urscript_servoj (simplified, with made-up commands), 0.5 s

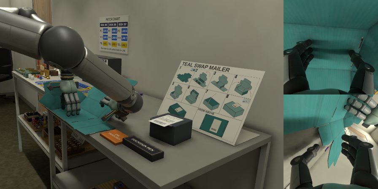R joints 72 52 -106 75 -5 46 26, 632 -176 59, 21 91 -36, -47 42 78, 60, tips 0 -40 145, 23 37 146, 0 37 146, -23 38 147. L joints 96 12 -116 91 -65 6 79, 518 38 19, 0 -1 -100, 0 100 -1, 99, tips 0 60 145, 23 -57 146, 0 -57 146, -23 -57 146. Torso joints 753. Base. Camera 82 -1060 367, 61 76 -22, 78 -62 4
right: servoj([1.2651, 0.9039, -1.8432, 1.3102, -0.0830, 0.8070, 0.4624])
right: rq_move(134)
right: set_thumb([0.000, -0.040, 0.145])
right: set_index([0.023, 0.037, 0.146])
right: set_middle([0.000, 0.037, 0.146])
right: set_ring([-0.023, 0.038, 0.147])
left: servoj([1.6836, 0.2148, -2.0194, 1.5922, -1.1367, 0.0997, 1.3794])
left: rq_move(55)
left: set_thumb([0.000, 0.060, 0.145])
left: set_index([0.023, -0.057, 0.146])
left: set_middle([0.000, -0.057, 0.146])
left: set_ring([-0.023, -0.057, 0.146])
set_torso([0.753])
set_base([0.000, 0.000, 0.0000])

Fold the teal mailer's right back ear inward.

right: servoj([1.2377, 0.8718, -1.8177, 1.3286, -0.0627, 0.7674, 0.4585])
right: set_middle([0.000, 0.038, 0.147])
right: set_ring([-0.023, 0.038, 0.146])
left: servoj([1.6741, 0.2042, -2.0282, 1.5777, -1.1355, 0.0955, 1.3785])
left: rq_move(54)
left: set_thumb([0.000, 0.059, 0.145])
left: set_index([0.023, -0.058, 0.147])
left: set_middle([0.000, -0.058, 0.147])
left: set_ring([-0.023, -0.058, 0.147])
set_base([0.000, 0.000, 0.0003])
